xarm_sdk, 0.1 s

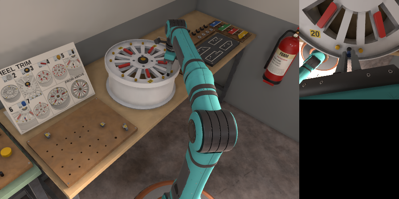R 491 -324 192, 0 0 -100, 47 -88 0, 11. Base. Camera -105 459 919, 48 -53 -70, -69 -72 8
arm.set_servo_cartesian([490.6, -324.1, 191.7, 179.8, 0.0, 28.2])
arm.set_gripper_position(89)
base.move(0.0, 0.0, 0.0)

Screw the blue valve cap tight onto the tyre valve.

arm.set_servo_cartesian([491.2, -324.1, 191.3, 179.4, 0.0, 28.2])
arm.set_gripper_position(220)
base.move(0.2, 0.0, 0.0)
